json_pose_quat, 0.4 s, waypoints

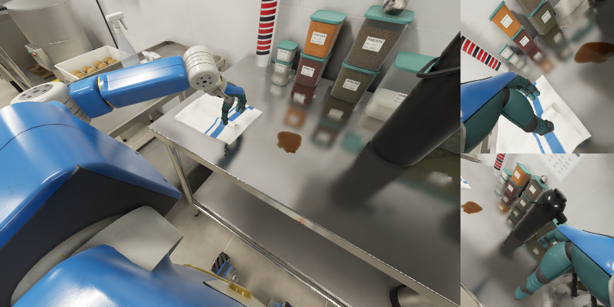R 439 -250 1157, 0 0 -100, 99 17 0, 96, tips 15 -12 123, 21 106 124, 4 106 125. L 528 322 917, 0 0 -100, -100 5 0, 62, tips 15 -8 125, 21 -85 126, 4 -85 126. Base. Head 35 51. Camera 115 44 1327, 52 36 -78, 57 -82 0
{"right": {"position": [0.439, -0.250, 1.157], "rotation": [0.001, 0.643, 0.766, 0.001], "gripper": 0.096, "thumb": [0.015, -0.012, 0.123], "index": [0.021, 0.106, 0.124], "middle": [0.004, 0.106, 0.125]}, "left": {"position": [0.528, 0.322, 0.917], "rotation": [0.002, 0.689, -0.725, 0.001], "gripper": 0.062, "thumb": [0.015, -0.008, 0.125], "index": [0.021, -0.085, 0.126], "middle": [0.004, -0.085, 0.126]}, "base": [0.000, 0.000, 0.000], "head": [0.611, 0.887]}

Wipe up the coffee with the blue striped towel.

{"right": {"rotation": [0.001, 0.643, 0.765, 0.001]}, "left": {"position": [0.527, 0.322, 0.899], "gripper": 0.052, "thumb": [0.015, -0.015, 0.125], "index": [0.021, -0.080, 0.125], "middle": [0.004, -0.082, 0.125]}}
